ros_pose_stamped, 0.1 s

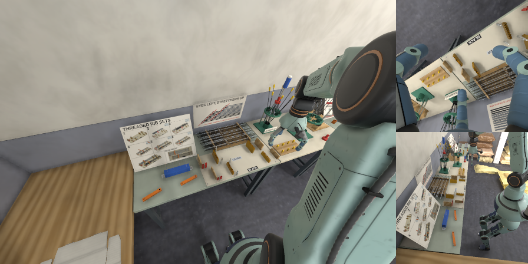R 312 -310 323, -7 -3 -100, 90 44 -7, 105, tips 0 -64 147, 51 30 147, -51 30 147. Base. Head -18 45. Camera 51 185 782, 67 -22 -71, -31 -95 0
pose: {position: {x: 0.3122, y: -0.3104, z: 0.3234}, orientation: {x: -0.529, y: -0.848, z: 0.030, w: 0.022}}
gripper: {position: 0.1049}
thumb: {thumb_x: 0.0000, thumb_y: -0.0637, thumb_z: 0.1468}
index: {index_x: 0.0509, index_y: 0.0296, index_z: 0.1469}
middle: {middle_x: -0.0509, middle_y: 0.0296, middle_z: 0.1469}
base: {forward: 0.0000, left: 0.0000, turn_left: 0.000}
head: {pan: -0.314, tilt: 0.785}

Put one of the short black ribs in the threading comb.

pose: {position: {x: 0.3349, y: -0.3000, z: 0.3211}, orientation: {x: -0.672, y: -0.739, z: 0.031, w: 0.036}}
gripper: {position: 0.0869}
thumb: {thumb_x: 0.0000, thumb_y: -0.0560, thumb_z: 0.1468}
index: {index_x: 0.0408, index_y: 0.0235, index_z: 0.1468}
middle: {middle_x: -0.0408, middle_y: 0.0235, middle_z: 0.1468}
base: {forward: 0.0000, left: 0.0001, turn_left: 0.000}
head: {pan: -0.313, tilt: 0.785}
